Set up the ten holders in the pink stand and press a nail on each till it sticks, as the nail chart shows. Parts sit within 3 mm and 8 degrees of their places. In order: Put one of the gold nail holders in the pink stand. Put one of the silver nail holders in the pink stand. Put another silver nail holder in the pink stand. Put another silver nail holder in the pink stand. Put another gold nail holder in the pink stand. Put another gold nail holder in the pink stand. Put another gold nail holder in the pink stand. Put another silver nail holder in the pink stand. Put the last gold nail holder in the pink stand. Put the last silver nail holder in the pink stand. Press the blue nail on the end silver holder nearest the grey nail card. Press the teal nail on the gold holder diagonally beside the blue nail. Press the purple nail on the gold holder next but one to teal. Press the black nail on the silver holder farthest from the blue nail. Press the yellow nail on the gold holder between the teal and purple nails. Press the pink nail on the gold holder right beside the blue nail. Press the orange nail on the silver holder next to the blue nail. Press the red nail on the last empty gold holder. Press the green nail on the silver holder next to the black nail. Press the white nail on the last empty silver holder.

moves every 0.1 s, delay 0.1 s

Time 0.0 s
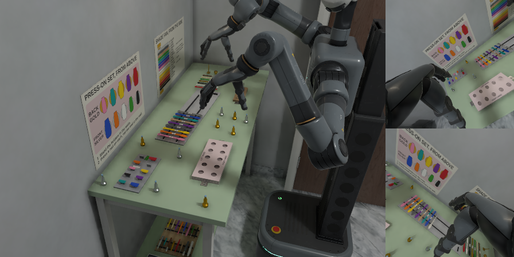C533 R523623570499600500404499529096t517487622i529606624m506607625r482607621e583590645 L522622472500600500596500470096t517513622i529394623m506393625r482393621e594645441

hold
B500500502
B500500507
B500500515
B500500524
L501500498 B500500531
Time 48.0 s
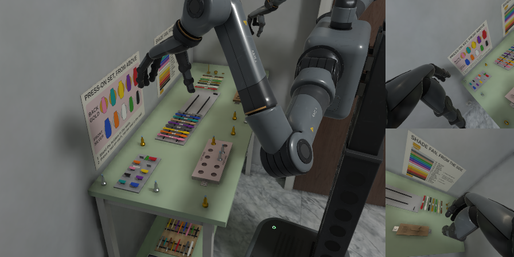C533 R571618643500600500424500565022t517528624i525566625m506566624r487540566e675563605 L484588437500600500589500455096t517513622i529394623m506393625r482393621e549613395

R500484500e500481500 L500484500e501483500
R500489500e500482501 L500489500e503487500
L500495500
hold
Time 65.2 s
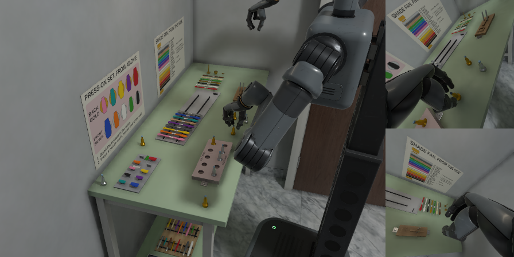C533 R571612643500600500424500565022t517528624i525566625m506566624r487540566e675555605 L541689547500600500565500424022t516472623i525434625m506434625r487460567e541643439

L501513500
L500508500
hold
hold
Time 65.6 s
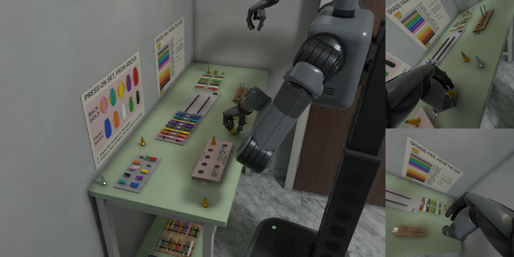C533 R571612643500600500424500565022t517528624i525566625m506566624r487540566e675555605 L541693547500600500565500424022t516472623i525434625m506434625r487460567e542644439

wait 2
Lt500495500i500505500m500505500
hold
Li500505500m500505500
Lt500496500i499505500m500505500
Lt500496500i500505500m500505500
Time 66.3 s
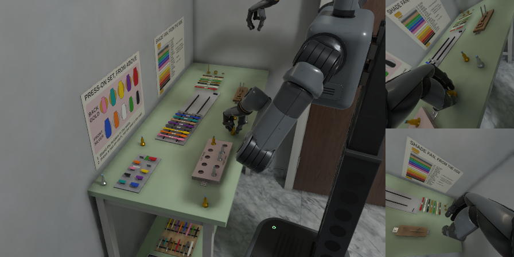C533 R571612643500600500424500565022t517528624i525566625m506566624r487540566e675555605 L541693547500600500565500424013t517468623i525439625m506439625r487460567e542644439

Lt500496500i499506500m500506500
Lt500496500i499506500m500506500
Lt500499499i500502499m500501499
Lt501494498i500502498m500502498r500500499
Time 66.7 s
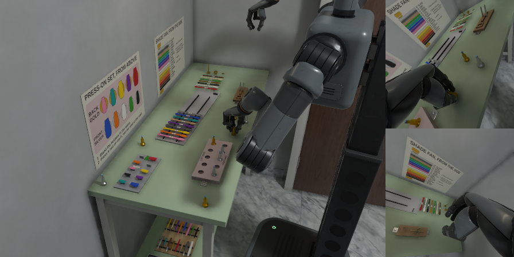C533 R571612643500600500424500565022t517528624i525566625m506566624r487540566e675555605 L541693547500600500565500424005t516465624i524444625m506444626r487460567e542644439

Lt501489496i500503498m500503497r500500497
Lt501490497
Lt501493498i500503499m500503499r500500497
L500499500t501494499r500500497
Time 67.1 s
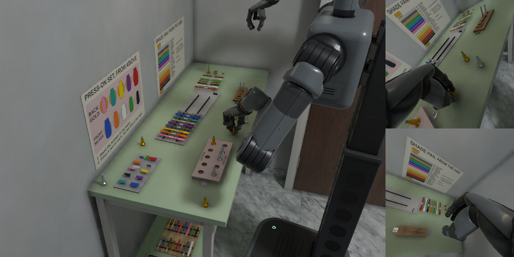C533 R571612643500600500424500565022t517528624i525566625m506566624r487540566e675555605 L541693547500600500565500424003t516464623i524444625m506444624r487459564e542644439

L500496500r500500497
L500492500r500500497
L500487500
L500479500t501494498r500499497e492496501
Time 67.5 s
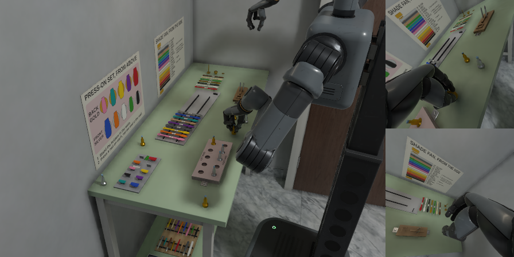C533 R571612643500600500424500565022t517528624i525566625m506566624r487540566e675555605 L541692547500600500565500424003t517464623i524444625m506444625r487459561e542644439

L499470500
L494465500
L488465500500500501500
L477469500
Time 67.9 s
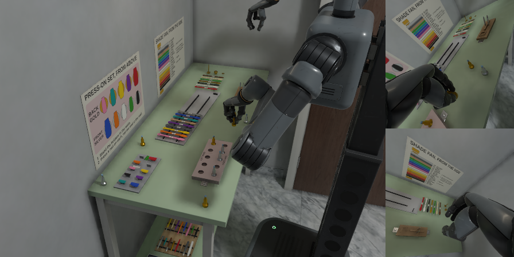C533 R571612643500600500424500565022t517528624i525566625m506566624r487540566e675555605 L540680547500600501565500424003t517464623i524444625m506444625r487458558e539642439

L464476501e482485498
L451485501e481482495
L441494499r500499499e483481492
L438498492501500501500e487481486
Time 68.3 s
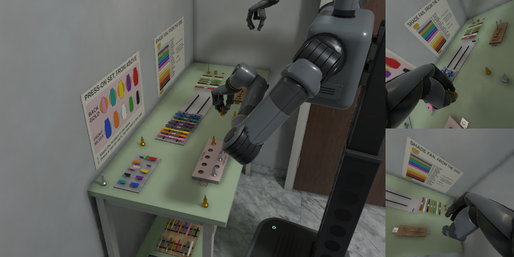C533 R571612643500600500424500565022t517528624i525566625m506566624r487540566e675555605 L525669547499600500565501424003t517464623i524444625m506444625r487458558e532636439

L441499480t501493498i500504499m500504498e491479477
L456500464t501492497i500505498m500505497
L479500448501500501500t501491497
L503500440
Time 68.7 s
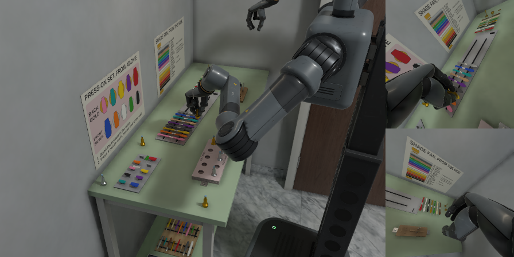C533 R571613643500600500424500565022t517528624i525566625m506566624r487540566e675555605 L501669539499600501565502424003t517464623i524444625m506444624r486458557e528627429

L519500440m500504498
L525504447
L525510457500500500500
L519515468
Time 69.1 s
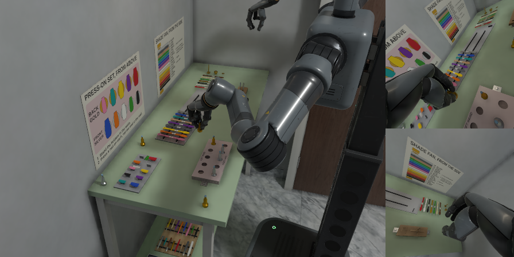C533 R571612643500600500424500565022t517528624i525566625m506566624r487540566e675555605 L506669514497600502565503424003t517464623i524445624m506444624r486458557e540615405

L513519478
R500500500 L508522487t500493498i500503499m500504499
R500500500 L505524492t500494498m500503499
L503523495
